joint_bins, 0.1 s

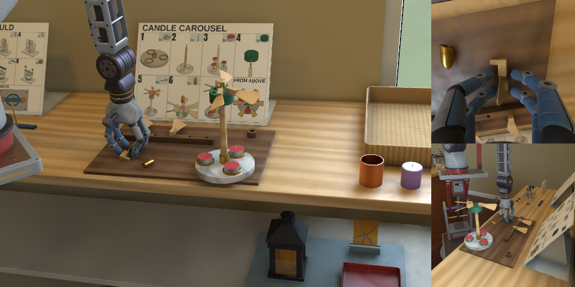R joints -30 58 117 -93 -4 -4, 547 251 27, 4 10 -99, -60 80 6, 28, tips 18 -23 146, 18 21 146, -18 21 146, -18 -21 146. Torso joints 600. Base. Camera 59 -1078 731, 44 77 -45, 85 -52 -7

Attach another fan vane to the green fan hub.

128 128 128 128 128 128 47 128 130 128 128 126 128 128 126 128 128 130 128 128 128 128 128
